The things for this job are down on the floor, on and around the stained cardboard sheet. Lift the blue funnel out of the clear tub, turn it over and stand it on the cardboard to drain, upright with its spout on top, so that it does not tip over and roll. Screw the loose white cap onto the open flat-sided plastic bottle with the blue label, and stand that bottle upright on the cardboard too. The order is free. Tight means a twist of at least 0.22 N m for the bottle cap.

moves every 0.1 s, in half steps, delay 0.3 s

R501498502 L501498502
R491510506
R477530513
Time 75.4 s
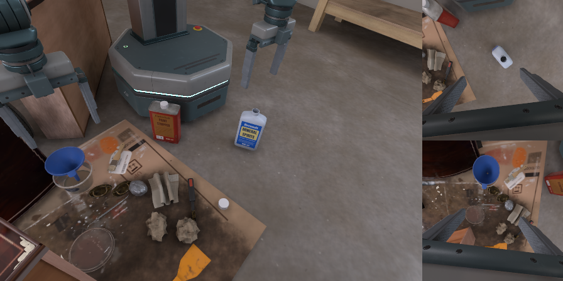C548 R424602339500600500577500564128e371507400 L548597403500600500577500564128e544535488

R457560526
R435590537
R421610545
R413622551
R411626551
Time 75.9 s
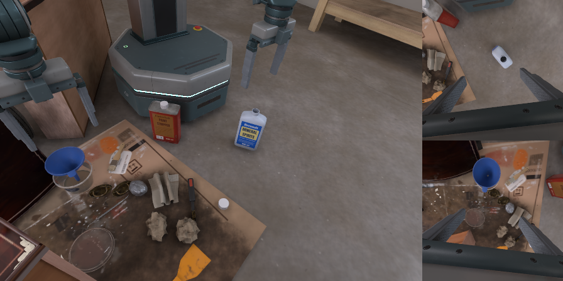C548 R420608341500600500577500564128e370508401 L548597403500600500577500564128e544535488

R411626551
R417614546
R431594539
R452562526
R474532515
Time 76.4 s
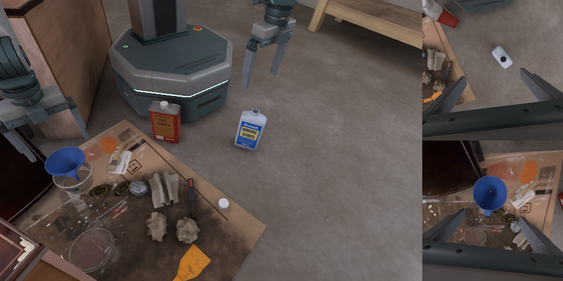C548 R403633351500600501577499564128e370514410 L548597403500600500577500564128e545535488

hold
R497502503
hold
hold
hold
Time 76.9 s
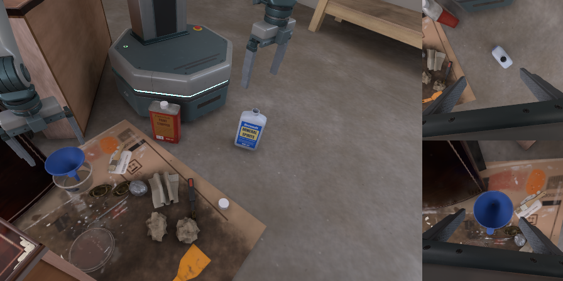C548 R395643355500600500577500564128e373518414 L548597403500600500577500564128e544535488

hold
R503496501
R503494501
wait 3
R498500501 L500498500500500500460
R498516501 L500498500500500500460
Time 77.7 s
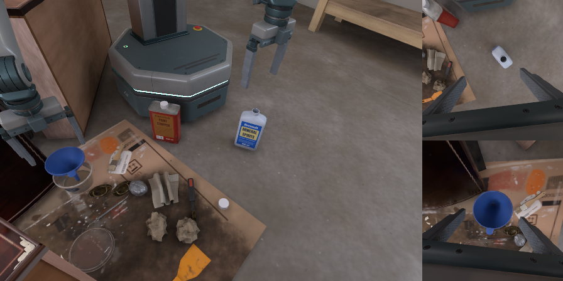C548 R395643355500600500577500564128e373518414 L548597403500600500577500564128e544535488

R500536500 L500498500500500500460
R501560502 L500498500500500500460
R500576500 L501498502500500500460
R500578500498500501500 L499498503500500500485
R500570500
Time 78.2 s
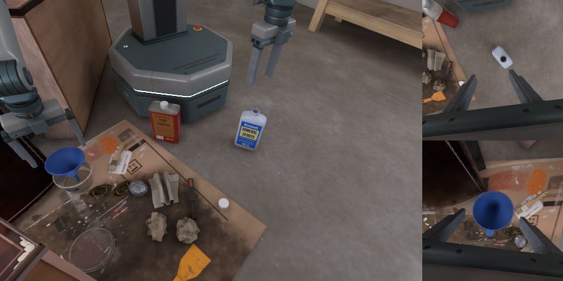C548 R395647355500600500577500564128e375519413 L548597403500600500577500564062e544535487

R500556500
R501540502
R501524502
hold
L500498500
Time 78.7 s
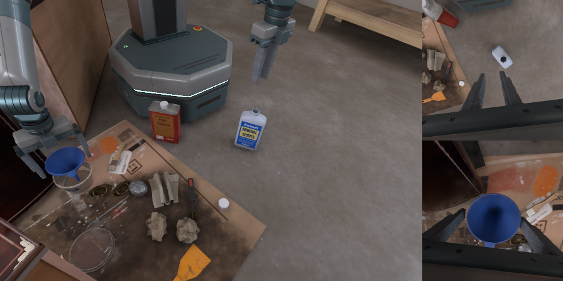C548 R395661355501600500577500564128e392527409 L548597403500600501577500564034e544535487

hold
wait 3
L501498502
hold
hold
R500496500500500500482
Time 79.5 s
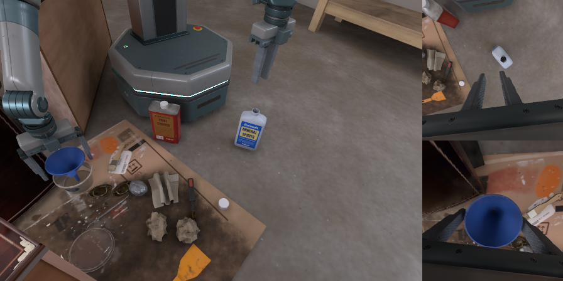C548 R395664355500600500577500564128e398529407 L548597403500600501577500564034e544535487

hold
hold
hold
R500484500500500500496 L494496500494504500500
R500460500 L483496496487510499500
R498432501 L469496493477518496500
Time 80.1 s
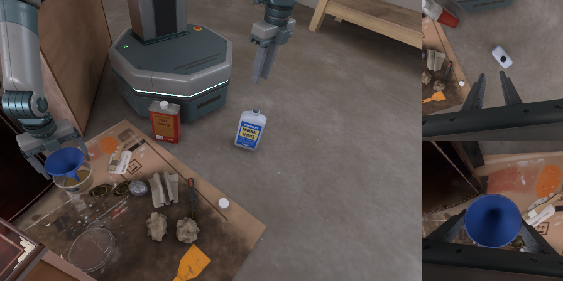C548 R395664355500600500577500564113e398528407 L548597403500600501577500564034e544535487

R503404503 L456494488467528494500
R504384505 L444492484461534494500
R528372510503500497500 L434490481454540493500
R559368517506500493500 L424488479449544492500
R597374525509500490500 L417488477445548492500
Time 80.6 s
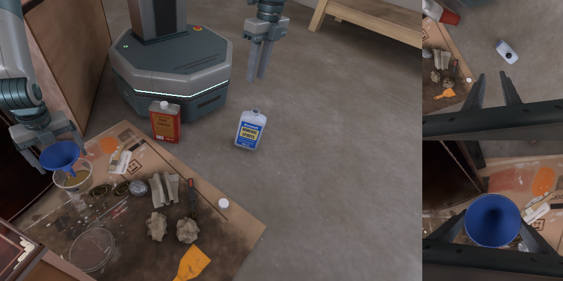C548 R395653355499600500577501564112e385525411 L543597401502599488583506555034e543537493

R622382530510500487500 L413486477441550492500
R637390535512500487500 L411484478441550492500
R644396536512500487500 L408482481441550492500
R646398536511500485500 L406480482441552492500
R648400535511500485500 L406480482439552493500
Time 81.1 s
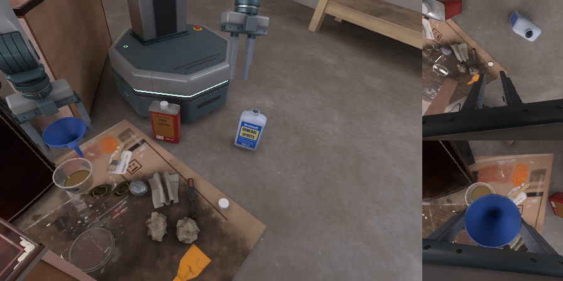C548 R410629358504600503577495564112e368514414 L528595397498589454596514523034e543542510

R646400536513500484500 L407480484439552493500
R647400537514500486500 L406480486439552493500
R647398537514500486500 L404478487439552493500
R646398536512500487500 L407480488441552492500
R644398536512500487500 L416482491445546492500
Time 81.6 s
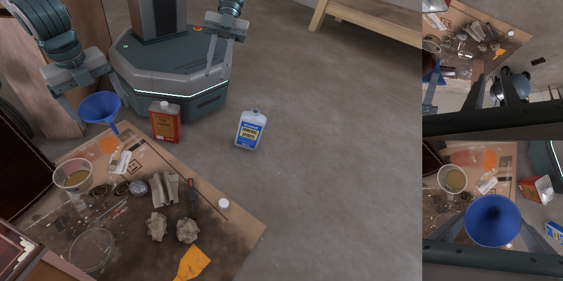C548 R439609365513599511576483563112e369513411 L509591393481564426598509482034e546544523

R644398536511500485500 L431484496455538495500
R630408533510500487500 L454488497468528496500
R608422527508500488500 L474492500
R575446519
hold
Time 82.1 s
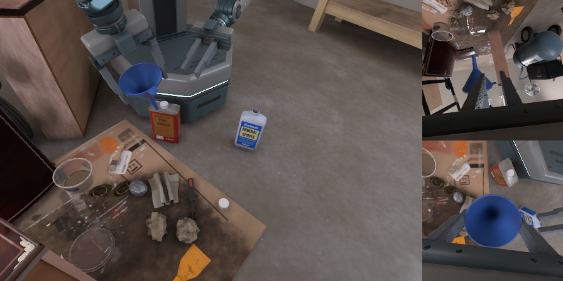C548 R468589373522596518574471561112e379518406 L491588390458536416587491452034e555541521

R517486506
R505494502502500499500
hold
hold
hold
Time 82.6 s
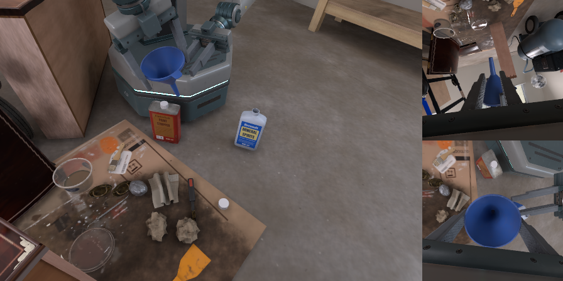C548 R480581376526594521573466560112e388521402 L489587390454532417585488448034e558540518

hold
hold
hold
R499500503
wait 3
L499500498
L491506482
L478514461
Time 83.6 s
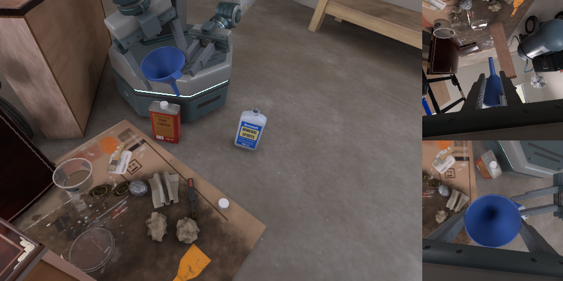C548 R480581376526594522573466560112e388521402 L489587390454532417585488448034e558540518

L464524437
L455530421
L458528424
L466520438
L479512465
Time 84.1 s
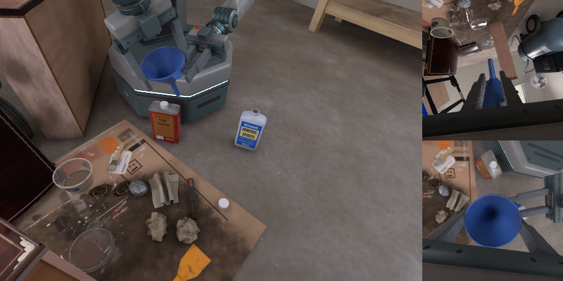C548 R480581376526594522573466560112e388521402 L486590384454532417585488448034e555540512

hold
hold
hold
L500498500
hold
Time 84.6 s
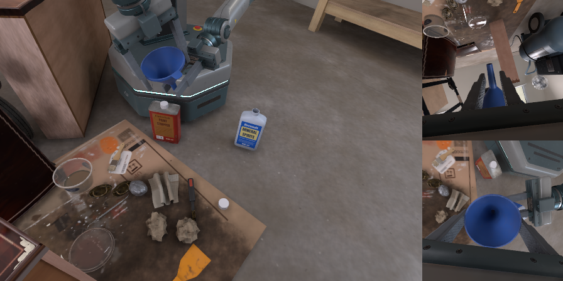C548 R480581376526594522572466560112e388521402 L480594374454532417585488448034e547539500

L500498500500500500480
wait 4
L501498502500500500495
hold
hold
R500498500500500500515
hold
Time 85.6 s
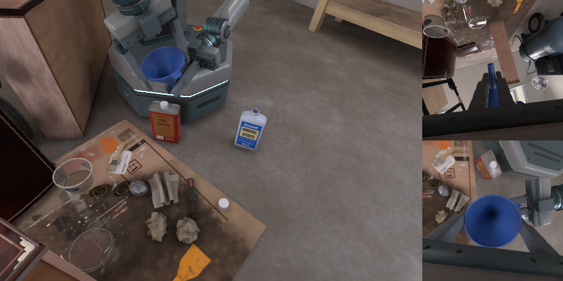C548 R480581376526594522572466560113e388521402 L480594374454532417585488448017e546539499

hold
hold
R497488499e501502502
R494472496
R488452492
R482436488
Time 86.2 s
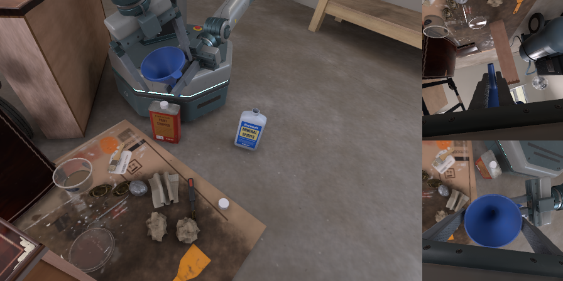C548 R480581376526594522572466560128e388521402 L480594374454532417585488448018e547539499

R482436488 L501502502494504490500
R487450490 L503510503485510474500
R494476496497498499500 L505520507470520447500
R503504503 L507528508455530421500
R507524508 L507530508444538400500
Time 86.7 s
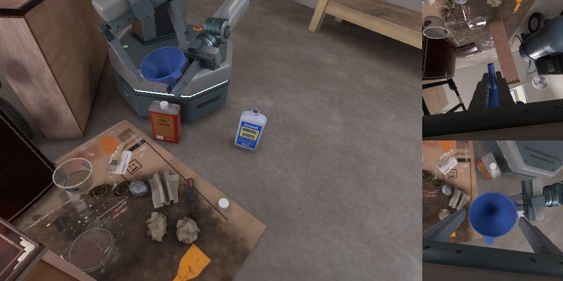C548 R477571373526594522573466560128e386518400 L481594374454532417584485448018e547539499

R510534509500500500500 L507524506438542389500
R511536511 L505518507436544384500
R510536509 L505514507436546384500
R510536509 L504512505436544384500
R510534509 L503510503434544384500
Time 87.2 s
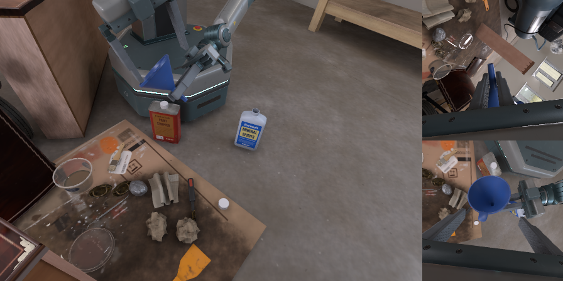C548 R478573374527594521572466561128e386518400 L482600375454532417544427448018e545539500

R511534511 L502506504434544384500
R509534511 L502502504436544384500
R510532509 L501500502436544384500
R509528507 L500498500436544384500
R507522506 L500498500436546384500
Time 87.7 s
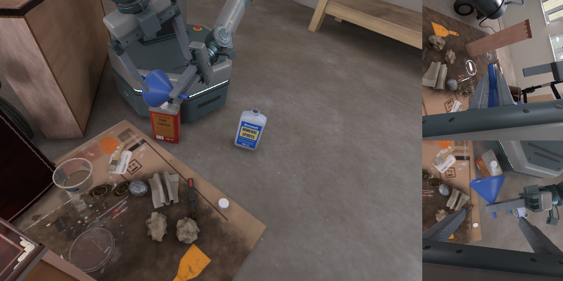C548 R480581376526594522572466560128e388521402 L483602376454532417461409487018e541541501

L499498503436546384500
L501498502439542393500
L501498502449534411500
L501498502464524437500
L500498500479514463500
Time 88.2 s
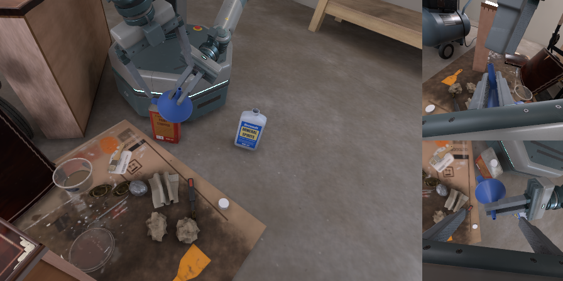C548 R481586377526594522572466560128e390523404 L483602376454532417412471538018e536542504

hold
hold
hold
hold
R503508503498500501460
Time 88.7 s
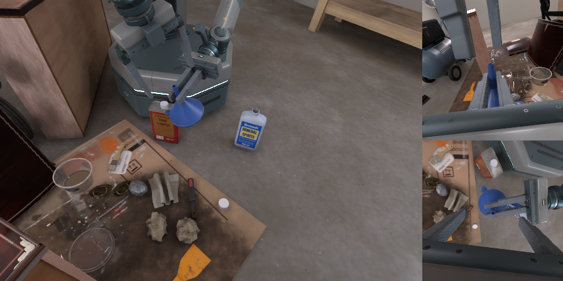C548 R481586377526594521572466560128e390523404 L483602376454532417415512552018e532543505

R507520506497500499460
R512538513497500499460
R514550514497502497460
R515550516497502499460
R513540512497502499473
R507524508
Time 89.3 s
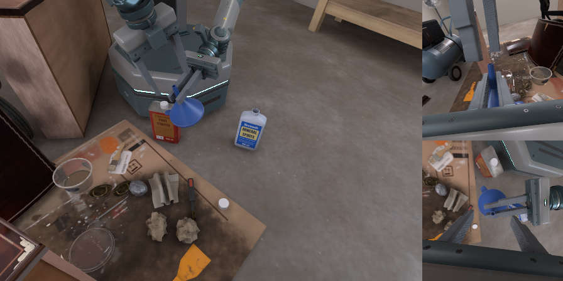C548 R482589377527594521572466561088e390524405 L483602376454532417415512552018e532543505

hold
hold
R501500502
hold
hold
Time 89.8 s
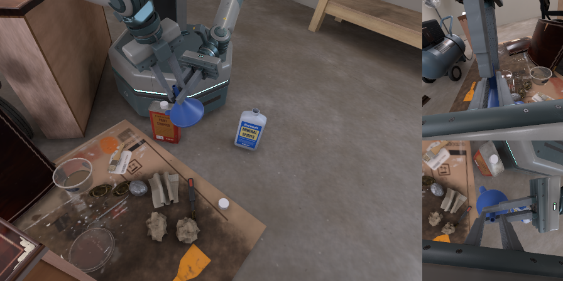C548 R484596379528594519572466560032e392527408 L483602376454532417415512552018e532543505

R500498500500500500480
hold
hold
hold
hold
R500498500497500499496
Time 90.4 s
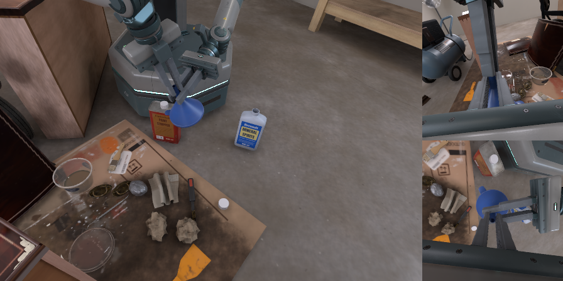C548 R484597379528594519572466560016e392527409 L483602376454532417415512552018e532543505

hold
hold
R501498502500500500500
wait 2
L501496502500500500540
L501496502500500500540
L501498502500500500540
L500498500500500500540
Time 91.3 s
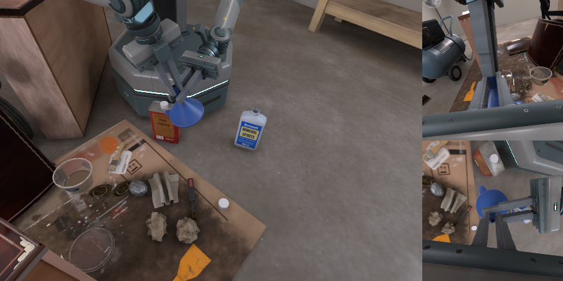C548 R484597379528594519572466560015e392527409 L483602376454532417415512552018e532543505

L500498500500500500540
L500498500500500500533
hold
L501498502
L502496506
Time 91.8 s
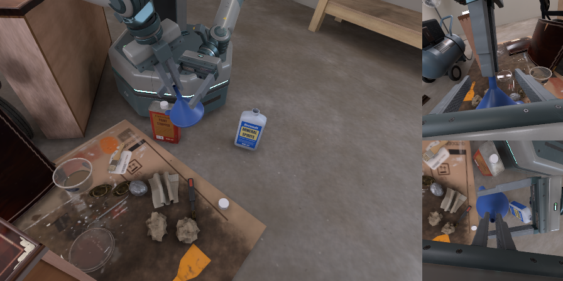C548 R484597380528594519572466560015e392527409 L483602376454532417415512552106e532543505

L513488523
R497500499 L528480547500498500500
R487508488497500503500 L547466574500496500500
R475518476496500506500 L561458596503496501500e680470550
R453544476492500512500 L583446602505494502500e711444535
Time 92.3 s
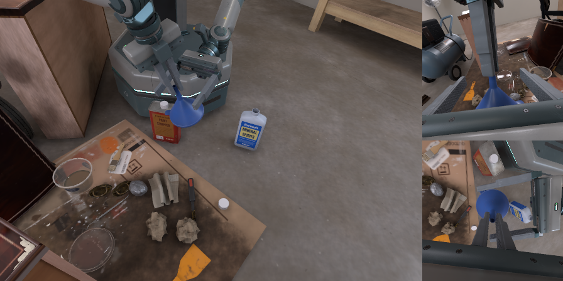C548 R484597380528594519572466560015e392527409 L483602376454532417415512552128e534543506

R432574487486500519500 L605444604510492503500e712422528
R414600507482500525500 L627440595512488502500e692412532
R408612522481498527500 L640436584512488504500
R407618531481498527500 L647434574514486503500
R409620537481498527500 L651432568514486503500
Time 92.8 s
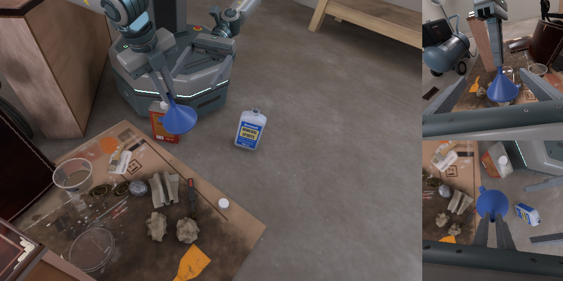C548 R478603376523596516574472561015e391526409 L496594393458534416413510548128e567536514

R417624534483500522500 L652432566513484501500
R430630529487500516500 L652432566513484501500
R444636521491500510500 L650432566512484502500
R458642515 L650432566512484502500
R471626508497500503500 L635438562512486502500
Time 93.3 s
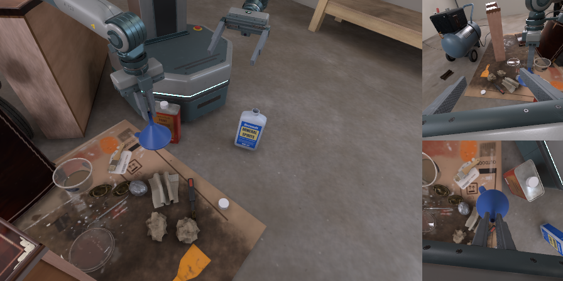C548 R460627381505600504576494564015e388529418 L525582409466542416408505540128e599516523

R480600504 L613448549510488503500
R489570505 L576464534507492501500
R494546502 L541480520
R498526501
R498512501
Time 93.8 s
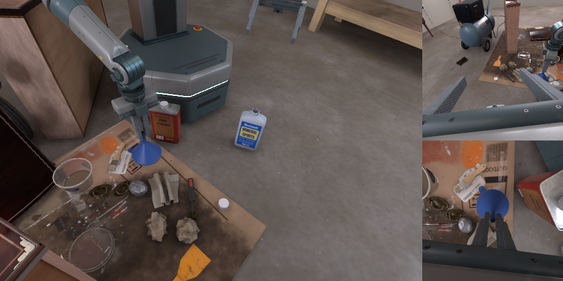C548 R452653384500600500577500564015e396535423 L554569421474549417405501530128e616496537

hold
R500500500
L500498500
hold
R500498500500500500540
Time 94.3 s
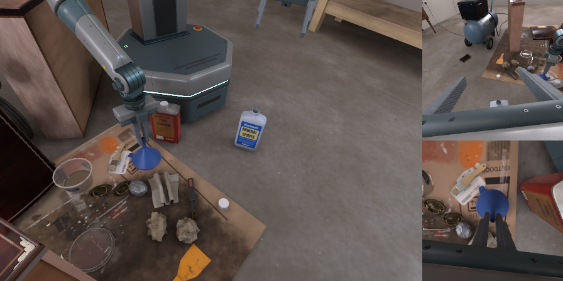C548 R451660384500600500577500564015e400536424 L559567424475550417404500528128e618491540

hold
hold
hold
R500494500
R502470499500498500500
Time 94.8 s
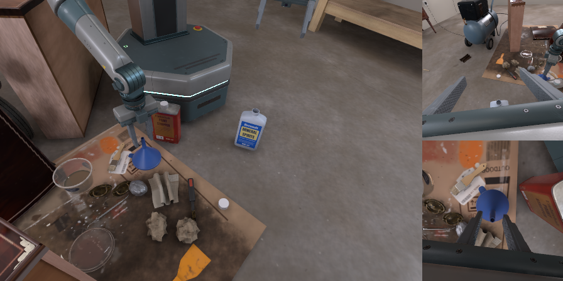C548 R451660384500600500577500564056e400536424 L559567424475550417404500528128e618491540

R509442494500490500500
R535412479500468500500
R562396462500442500500
R590392446500420500500
R602396437500406500500
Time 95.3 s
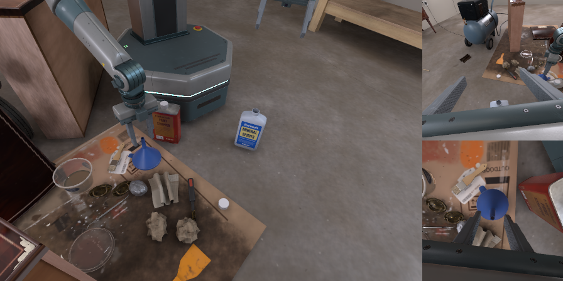C548 R451656384500600500576500565055e398535423 L559567424475550417404500528128e618491540

R609402434500398500500
R610404431500396500500
R611404429500396500500
R612404431502396499500
R612404431502396499500
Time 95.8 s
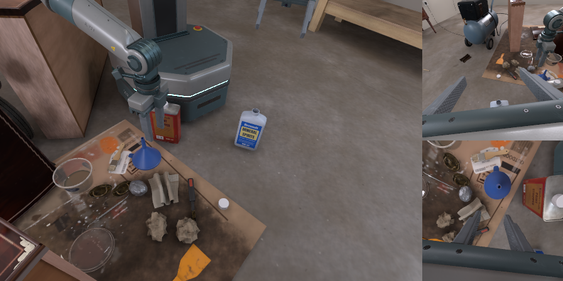C548 R468636374500600499533501594055e400530408 L559567424475550417404500528128e618491540

R612404431501396502500
R612404431500396500500
R612402431500394500500
R612402431500394500500
R612402431500394500500
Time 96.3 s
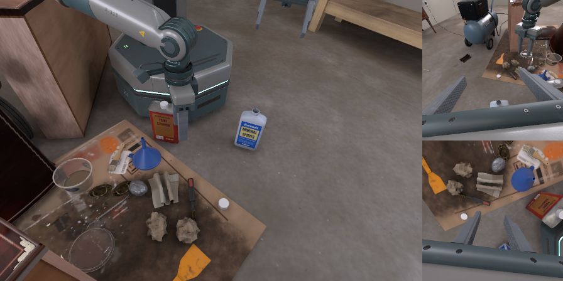C548 R490617360500600500462500593055e415521388 L559567424475550417404500528128e618491540

R614404430500396500500
R608406432500400500500
R593418443500414500500
R573436455499432498500
R543460474499458498500
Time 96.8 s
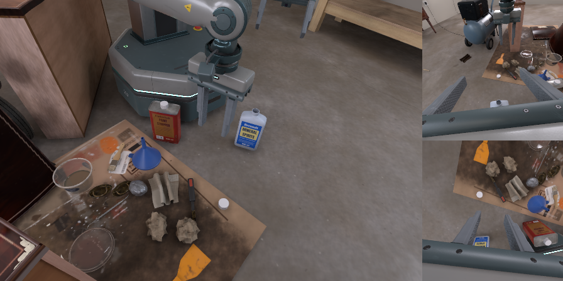C548 R513598346500600500410500544055e436510374 L559567424475550417404500528128e618491540

hold
R507492495
R502496499
hold
R500498500500500500500
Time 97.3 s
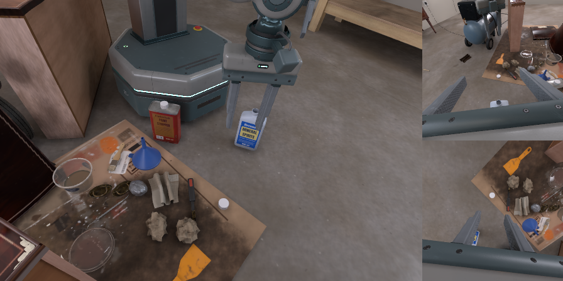C548 R527587338500600500400500501055e449501368 L559567424475550417404500528128e618491541

R498500501 L500500500
R498506501e505510502 L498506501e501508497
R498514501e505518502 L498514501e501516497
R498524501e505528502 L498524501e501526497
R500532500e504536500 L500532500e501534497
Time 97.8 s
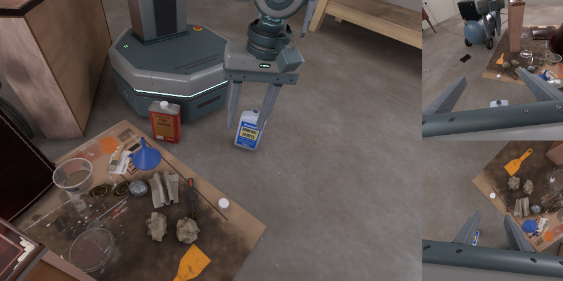C548 R527587337500600500400500500055e450501368 L559567424475550417404500528128e618491541

R501542502e504546500 L500542500e501544497
R501552502e504554500 L500552500e499554498
R499560503e505560502 L500560500e497562499
R498568501e507562506 L498568501e494568500
R498564501e506560504 L498564501e496564500
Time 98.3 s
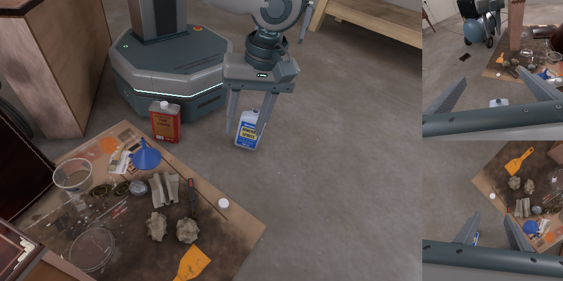C548 R527592337500600500400500500055e450506368 L559572424475550417404500528128e618497540

R500558500e505558502 L498558501e497560499
R500556500e504558500 L498556501e499558498
R500554500e504558500 L498556501e499558498
R498556501e504558500 L500558500e499558498
R498552501e503556501 L500554500e501556497
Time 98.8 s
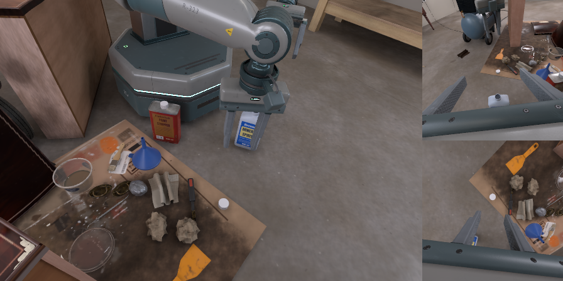C548 R527605338500600500400500500055e450518369 L559585424475550417404500528128e617509541

R498554501e503556501 L500554500e499556498
R498552501e503556501 L498552501e499554498
R500552500e504554500 L498552501e500554500
R500552500e504554500 L498550501e502554499
R500554500e504556500 L500554500e500556500
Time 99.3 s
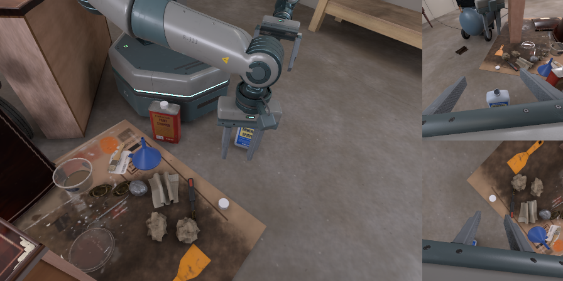C548 R527616338500600500400500500055e450529369 L559596424475550417404500528128e617520540

R500554500e503556501 L500554500e502556499
R500552500e503558501 L500554500e501556497
R498554501e503558501 L498556501e499556498
R498554501e503556501 L498554501e499556498
R498554501e503556501 L501554502e500556500
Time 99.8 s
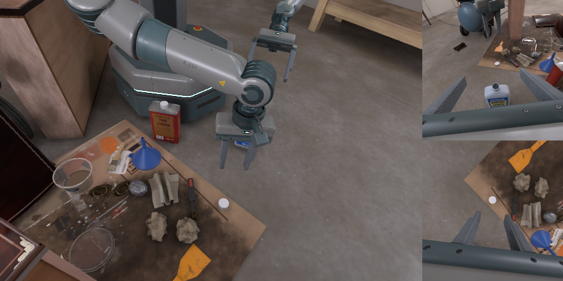C548 R527627337500600500400500500055e450540369 L559607424475550417404500528128e617532541

R500556500e504556500 L500554500e500556500
R500552500e504556500 L500554500e502556499
R500554500e504556500 L500554500e499556498
R500552500e503556501 L500552500e501554497
R500552500e503556501 L500552500e500554500
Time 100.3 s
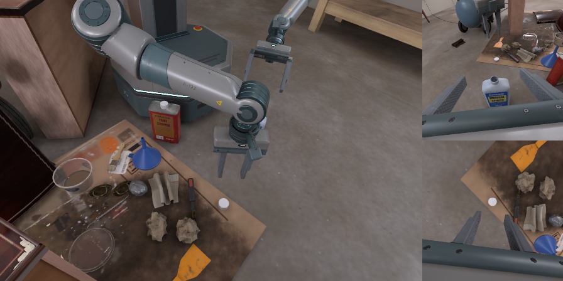C548 R527639337500600500400500500055e450552369 L559619424475550417404500528128e617543541

R501552502e503556501 L498554501e500556500
R499552503e503556501 L498554501e500556500
R498552501e503556501 L498552501e500554500
R498554501e503554501 L500552500e500554500
R500552500e503554501 L500552500e500554500
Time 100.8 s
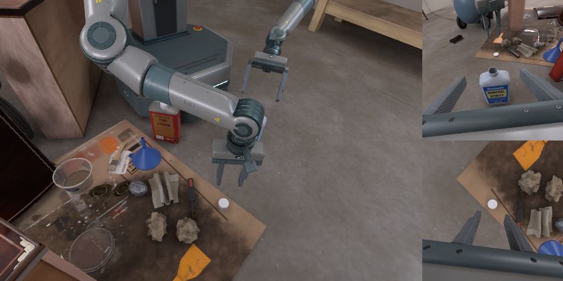C548 R527650337500600500400500500055e450563369 L559630424475550417404500528128e617554541

R500552500e503554501 L500552500e502554499
R500552500e503556501 L500552500e502554499
R500552500e503556501 L500554500e502554499
R500552500e502556499 L500552500e502554499
R500546500e499554498 L500546500e504550498
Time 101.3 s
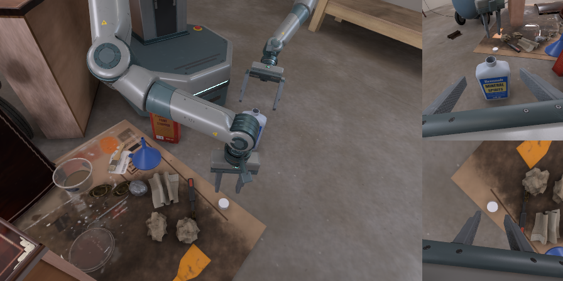C548 R527661338500600500400500500055e450574369 L559641424475550417404500528128e617565541

R500538500e498548496 L498536501e506542498
R500526500e499536498 L500526500e504532498
R500516500e502524499 L500518500e502520499
hold
hold
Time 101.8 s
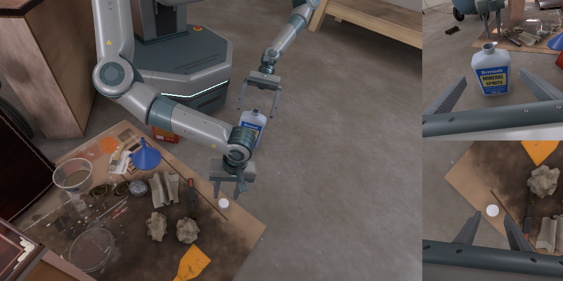C548 R527671338500600500400500500055e450584368 L559651424475550417404500528128e618575540

hold
hold
R498522501 L494514479500504500500
R498542501 L487528453500506500500
R498558501 L478544425500506500500
